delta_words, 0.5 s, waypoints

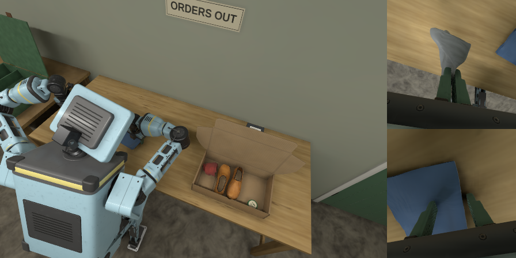R -303 1052 692, -7 100 4, 87 8 -49, 53. L -625 835 718, 0 100 0, 97 0 -24, 4. Base. Camera 1071, 5 79 61, 100 -6 0

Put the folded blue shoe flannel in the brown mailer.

R left 5 down 8 away 3 tipaway 0 close 40 L right 0 close 1 B500500500
